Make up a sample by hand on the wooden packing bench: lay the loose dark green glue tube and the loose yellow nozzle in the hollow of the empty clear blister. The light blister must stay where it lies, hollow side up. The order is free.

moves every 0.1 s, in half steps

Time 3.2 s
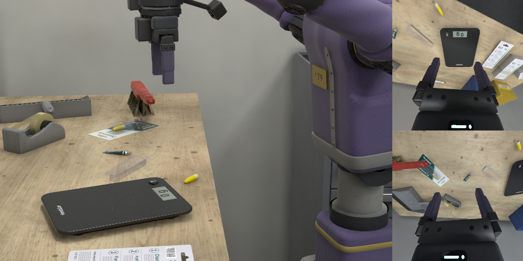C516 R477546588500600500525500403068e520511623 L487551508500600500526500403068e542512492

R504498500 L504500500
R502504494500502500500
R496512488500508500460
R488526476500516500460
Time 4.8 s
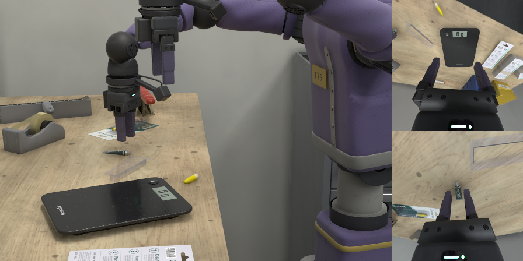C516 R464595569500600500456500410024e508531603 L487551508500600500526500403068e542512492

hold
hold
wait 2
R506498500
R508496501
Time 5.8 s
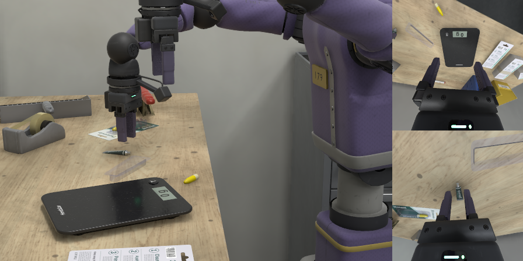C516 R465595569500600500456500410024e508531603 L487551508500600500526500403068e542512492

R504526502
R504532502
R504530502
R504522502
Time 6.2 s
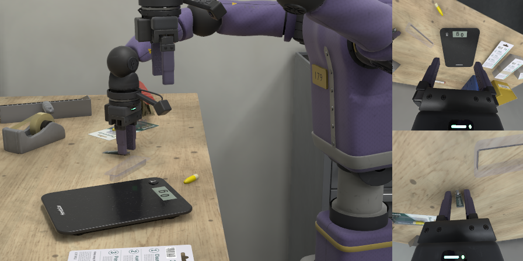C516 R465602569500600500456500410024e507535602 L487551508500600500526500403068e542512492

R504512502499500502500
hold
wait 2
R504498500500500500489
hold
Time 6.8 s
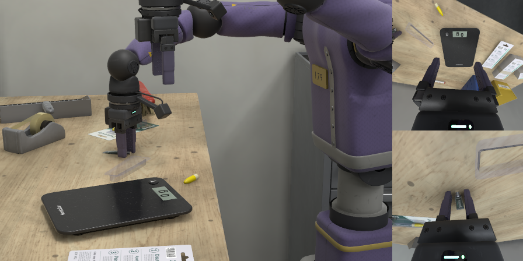C516 R464604569500600500456500410024e507536602 L487551508500600500526500403068e542512492

hold
hold
R506498502
hold
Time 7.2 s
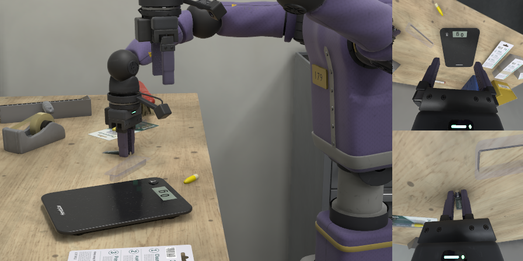C516 R465604569500600500456500410014e507536602 L487551508500600500526500403068e542512492

hold
hold
R504484500
R504468500500502500500
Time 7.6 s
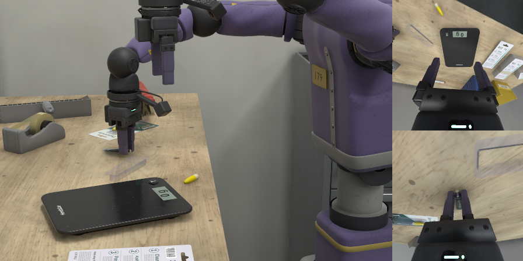C516 R464601569500600500456500410014e507536602 L487551508500600500526500403068e542512492

R506464496500514500500
R508466486500528500500
R510472472499552497500
R511478459496574494500
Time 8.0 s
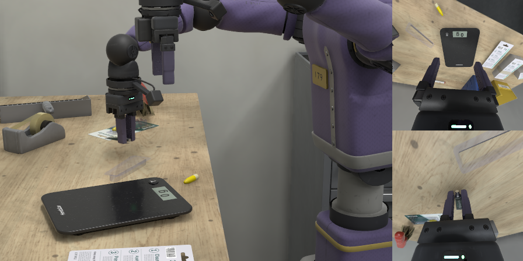C516 R465595565501600499430500428014e508532601 L487551508500600500526500403068e542512492

R511488448493584495500
R514496441492588494500
R513500438489590495500
R511500442487588499500e502500464
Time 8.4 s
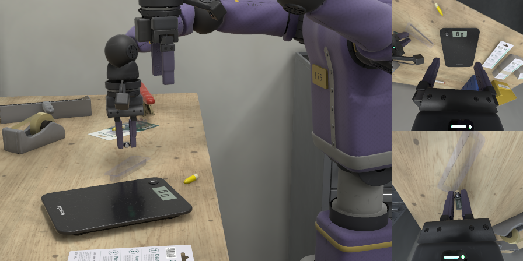C516 R467594551502600490401501488014e508533593 L487551507500600500526500403068e542512492

R510500450487582501500
R508500460488574502500
R506500474493554501500
R506498485495532502500
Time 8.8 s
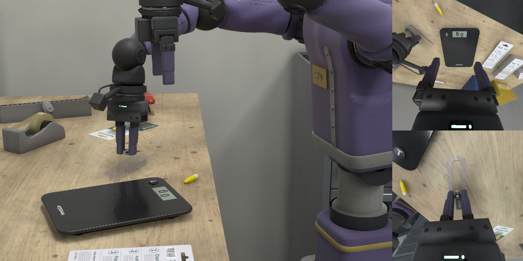C516 R467595543494599485406500535014e508531589 L487551507500600500526500403068e542512492

R504498495497516501500
hold
R506500502
hold
R506498502497500501500
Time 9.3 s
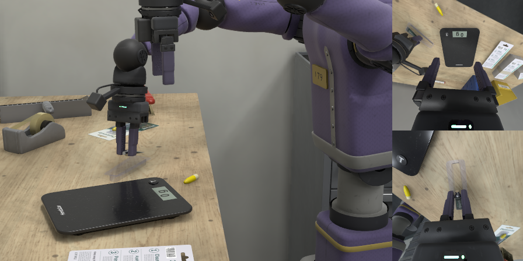C516 R467595542494599484408500540014e508530589 L487551507500600500526500403068e542512492

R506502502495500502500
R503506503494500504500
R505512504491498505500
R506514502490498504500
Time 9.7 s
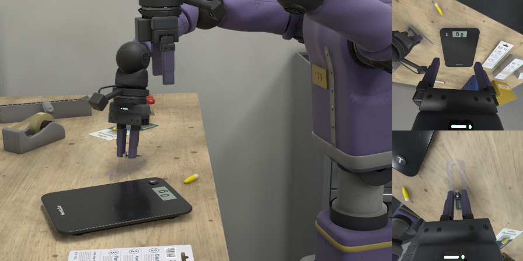C516 R467597542491597479408500539014e508530592 L487551507500600500526500403068e542512492

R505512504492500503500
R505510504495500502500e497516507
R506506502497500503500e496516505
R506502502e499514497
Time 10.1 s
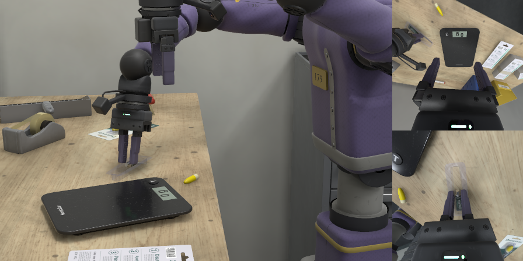C516 R468599543489596475408500539013e508532595 L487551507500600500526500403068e542513492

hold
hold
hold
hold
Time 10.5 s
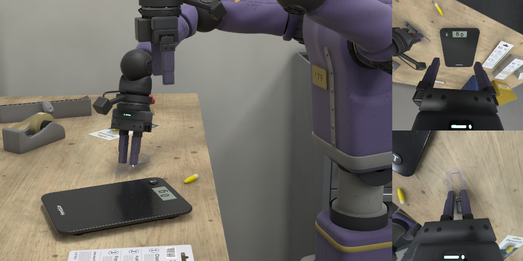C516 R468599543489596475408500539013e508532595 L487551507500600500526500403068e542512492

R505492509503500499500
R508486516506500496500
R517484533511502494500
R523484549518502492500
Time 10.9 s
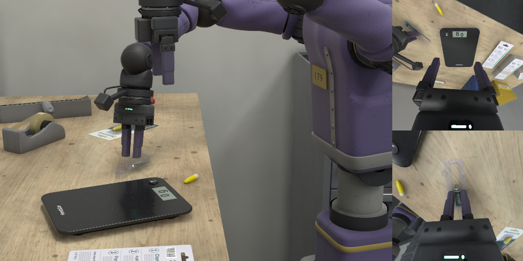C516 R470597548492598481408500540013e508530597 L487551507500600500526500403068e542512492

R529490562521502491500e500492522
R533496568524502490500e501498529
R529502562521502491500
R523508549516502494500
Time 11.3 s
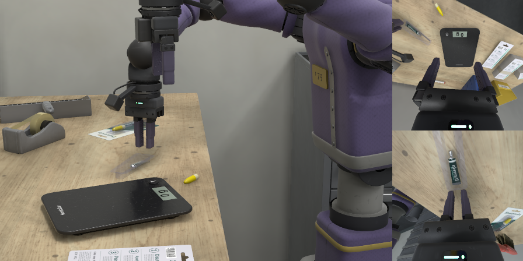C516 R475597561499600496409500541013e509527603 L487551508500600500526500403068e542512492

R517516533510500496500e498516510
R512520518505500498500e496524505
R507520505e496520494
R502516496e496518488
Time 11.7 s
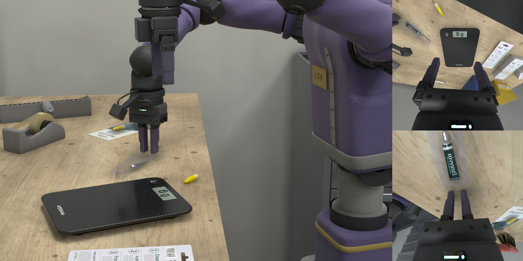C516 R477601564500600500409500541013e508530606 L487551508500600500526500403068e542512492

R499510491
R499504487
R498500484
R497498481
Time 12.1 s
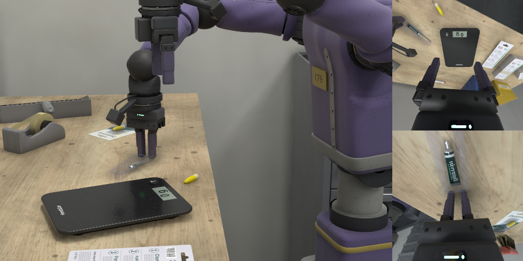C516 R475602561500600500409500541013e508532603 L487551508500600500526500403068e542512493

R498498484
R498498488
R500498494
hold
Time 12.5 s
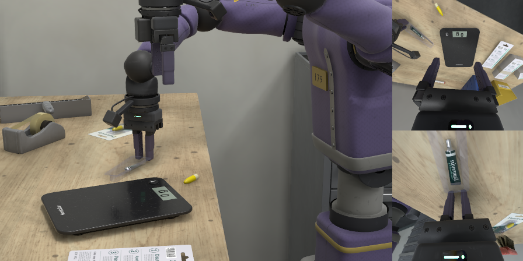C516 R475602559500600500409500541013e507533600 L487551507500600500526500403068e542512492

R504498502
hold
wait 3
R501498503
hold
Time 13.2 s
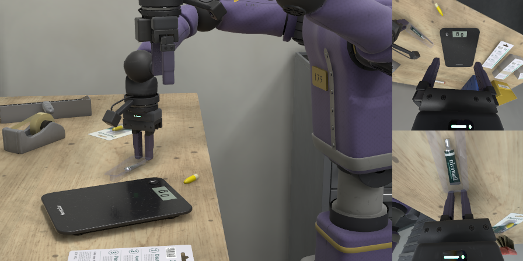C516 R474602559500600500409500541013e507533600 L487551508500600500526500403068e542512492

R504500502
hold
hold
R505488504
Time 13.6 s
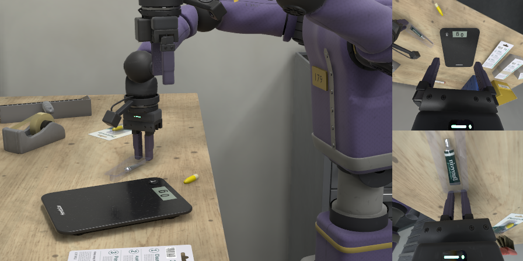C516 R474602559500600500409500541013e507533600 L487551508500600500526500403068e542512492

R506480507
R507476503
R510476498500502500511
R520476484500506500500
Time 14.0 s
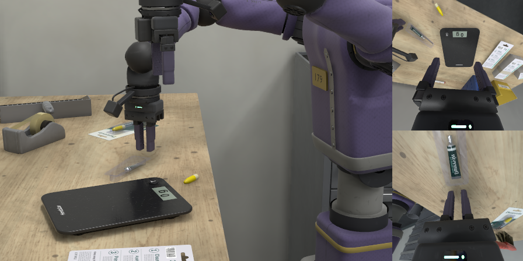C516 R476597559500600500409500542020e508530601 L487551508500600500526500403068e542512492

R534478471497508501500
R550482453495512502500
R564488440494514504500
R569494433491514505500
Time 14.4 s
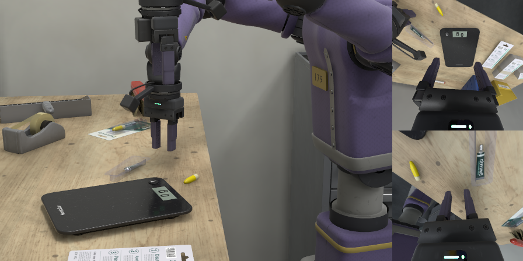C516 R487594547497600496414500551024e509525598 L487551508500600500526500403068e542512492

R569500433490514504500
R562502439491514505500
R551502450491514505500
R536502465492510503500
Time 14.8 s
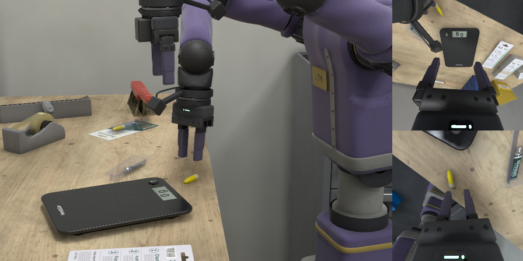C516 R499595534493599490420500559024e510522590 L487551507500600500526500403068e541513493

R524502479
R512500492497502501500
hold
hold
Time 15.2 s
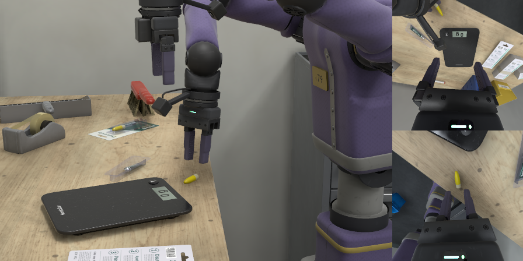C516 R500595532492599489421500561024e511522587 L487551507500600500526500403068e541513493

hold
hold
R503514503e499506491
R503528503500498500500
R503532503
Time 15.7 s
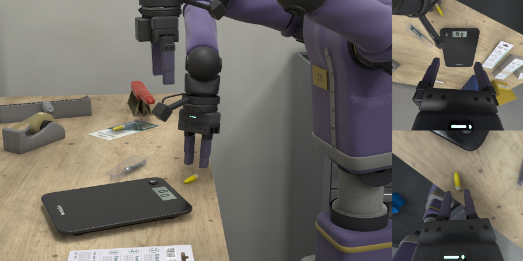C516 R501598533492599489420500560024e511523586 L487551507500600500526500403068e542512492

R501530503
R501520503
R503512503
hold
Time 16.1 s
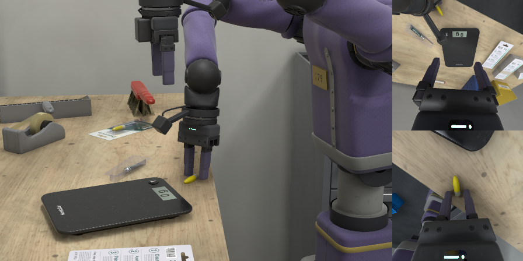C516 R500603533492599489420500560024e510526585 L487551507500600500526500403068e542512492

R504500502
R504498502499498502486
hold
R501498503500500500500
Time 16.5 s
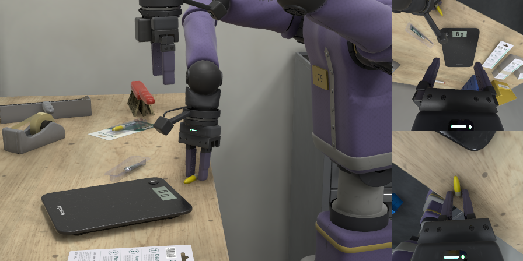C516 R501603533491599489419500559012e510526585 L487551507500600500526500403068e542512492

hold
R504500502
hold
hold
hold
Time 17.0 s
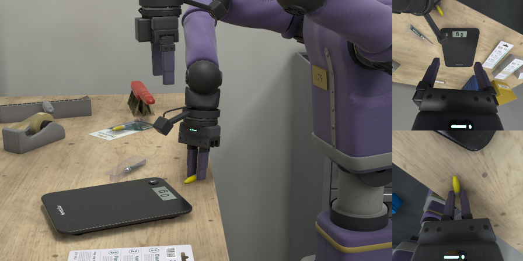C516 R501603533492599489420500559011e510526585 L487551507500600500526500403068e542512492

R504484502
R501470503500502500500
R498466504500506500500
R497466503500514500500
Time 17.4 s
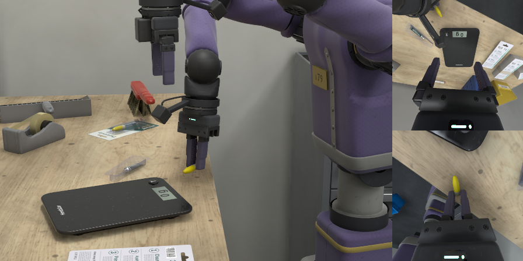C516 R500597533491599489422500562011e510523586 L487551507500600500526500403068e542512492

R493472501500528500500
R487480501501540498500
R481488503503554497500
R477496503503568497500
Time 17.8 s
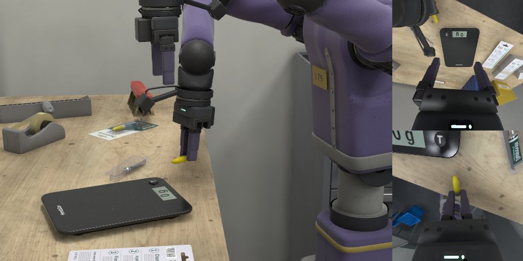C516 R496594533490599494449500586011e511521585 L487551507500600500526500403068e542512492

R472498504502578494500
R468498504501584492500
R464500503502586490500
R462500504500588489500
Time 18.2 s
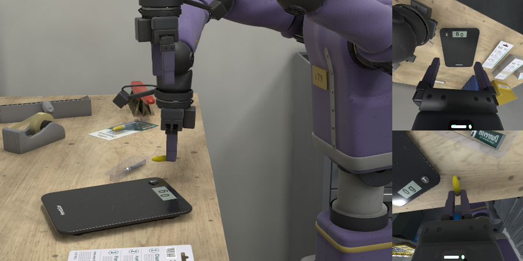C516 R488594533496600501512500599011e512524581 L487551507500600500526500403068e542512492

R461498501496588490500
R461498501494586489500
R461498501494586489500
R459498500490586492500
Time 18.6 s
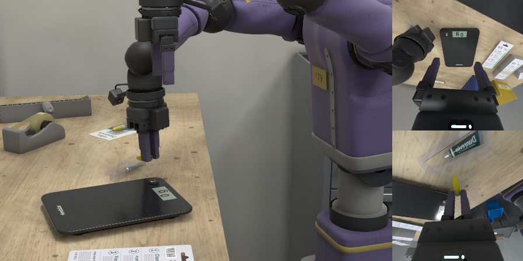C516 R478594533504600496572500570011e511530577 L487551507500600500526500403068e542512492

R461498499490586494500
R463498500489586495500
R467498501488584497500
R469498502487582499500
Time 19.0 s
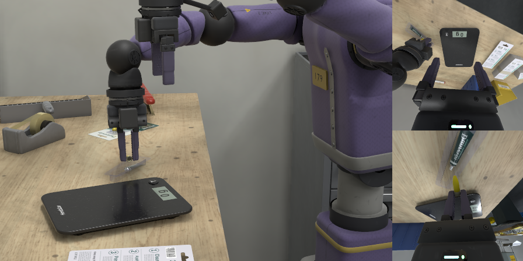C516 R469594532502599485599500510011e512536574 L487551507500600500526500403068e542512492

R475500503489572500500
R481500503488562502500
R488500504490550502500
R492500503494538504500
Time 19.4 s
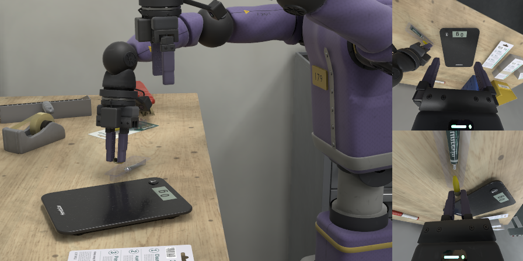C516 R463594531493597479594500466011e511537575 L487551507500600500526500403068e542512492

R497500503497526503500
R500498504497516501500
hold
hold
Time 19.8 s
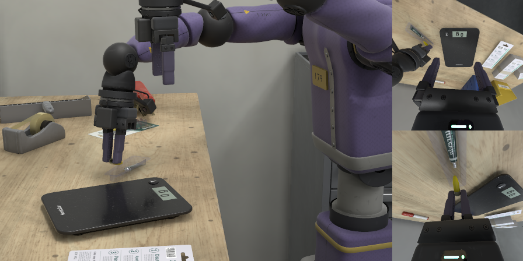C516 R462595531490597478590500457011e511537575 L487551507500600500526500403068e542512492

hold
hold
R508502506494500504500
R510506506489500506500
R511510509487500505500
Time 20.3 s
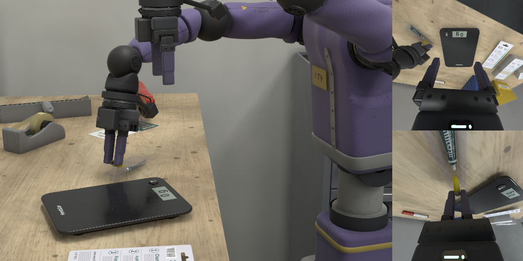C516 R462596531487595473590500457011e510535580 L487551507500600500526500403068e542512492

R510512508487500505500
R508510508489500506500
R507508505491500505500
R507506505
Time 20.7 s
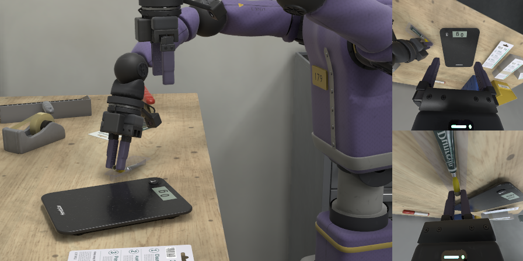C516 R463599532483592466590500457011e509533586 L487551507500600500526500403068e542512492

hold
R506500502
hold
hold
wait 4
